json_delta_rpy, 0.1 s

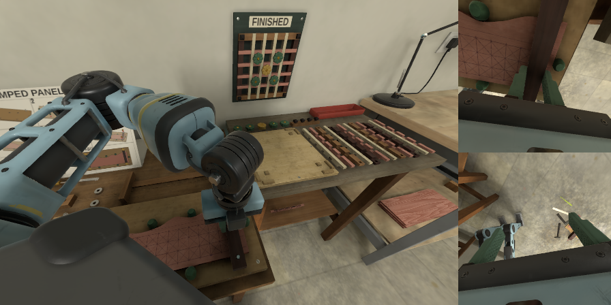R 379 -399 955, 0 1 -100, 1 -100 -1, 110. L 356 112 864, -1 0 -100, 65 -76 -1, 27. Base. Head 29 41. Camera 215 40 1228, 66 36 -66, 48 -88 0

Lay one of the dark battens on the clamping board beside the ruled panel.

{"left": {"position": {"x": 0.0, "y": 0.0, "z": -2.7}, "grip": 0.00}}
